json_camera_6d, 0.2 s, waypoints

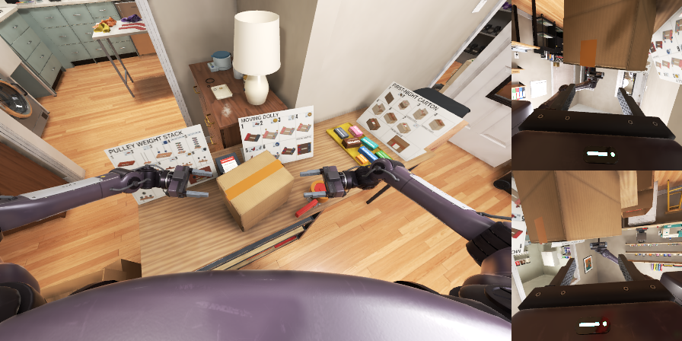R 185 51 641, -98 11 17, -1 81 -58, 80. L -182 51 639, 98 12 17, 0 -81 59, 79. Base. Head 0 54. Camera 811, 0 -58 -81
{"right": {"position": [0.185, 0.051, 0.641], "rotation": [0.204, 0.573, 0.794, -0.007, 0.812, -0.584], "gripper": 0.080}, "left": {"position": [-0.182, 0.051, 0.639], "rotation": [-0.208, 0.578, 0.789, 0.000, -0.806, 0.591], "gripper": 0.079}, "base": [0.000, 0.000, 0.000], "head": [0.002, 0.944]}

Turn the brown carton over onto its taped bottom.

{"right": {"position": [0.185, 0.052, 0.641], "rotation": [0.203, 0.573, 0.794, -0.006, 0.812, -0.584], "gripper": 0.080}, "left": {"position": [-0.182, 0.051, 0.639], "rotation": [-0.209, 0.578, 0.789, -0.001, -0.806, 0.591], "gripper": 0.079}, "base": [0.009, -0.047, 0.095], "head": [-0.001, 0.943]}
